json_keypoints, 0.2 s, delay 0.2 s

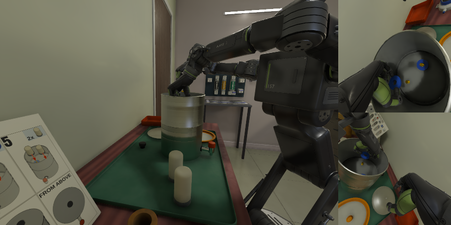R 441 -304 317, 0 0 -100, 98 18 0, 27, tips 15 18 124, 15 76 125, 7 44 74, -10 40 66, -21 39 59. L 541 -99 231, 8 23 -97, -63 77 13, 20, tips 17 -22 107, 17 -70 108, 6 -45 64, -10 -42 58, -22 -41 53. Base. Camera 766 503 359, -28 -93 -23, -96 28 1
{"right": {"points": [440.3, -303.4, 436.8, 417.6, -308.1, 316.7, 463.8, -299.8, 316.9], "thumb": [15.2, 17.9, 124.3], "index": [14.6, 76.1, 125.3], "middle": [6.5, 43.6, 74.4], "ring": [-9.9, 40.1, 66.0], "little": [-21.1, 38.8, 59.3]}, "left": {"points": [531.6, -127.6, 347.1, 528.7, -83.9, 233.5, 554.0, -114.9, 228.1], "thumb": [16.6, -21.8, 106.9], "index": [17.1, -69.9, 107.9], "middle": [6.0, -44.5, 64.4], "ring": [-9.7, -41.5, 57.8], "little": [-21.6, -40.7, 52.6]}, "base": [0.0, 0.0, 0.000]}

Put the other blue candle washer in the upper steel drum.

{"right": {"points": [440.3, -303.6, 436.7, 417.8, -308.3, 316.7, 463.8, -300.0, 316.8], "thumb": [15.2, 18.1, 124.3], "index": [15.0, 76.8, 125.3], "middle": [6.5, 43.7, 73.8], "ring": [-10.0, 40.1, 65.7], "little": [-21.0, 39.1, 59.0]}, "left": {"points": [533.1, -128.3, 311.7, 534.7, -90.2, 197.2, 550.9, -110.1, 193.8], "thumb": [16.5, -23.9, 105.9], "index": [17.7, -66.3, 106.3], "middle": [6.0, -44.6, 64.4], "ring": [-9.8, -42.1, 57.2], "little": [-21.4, -40.7, 52.5]}, "base": [0.0, -0.1, 0.000]}
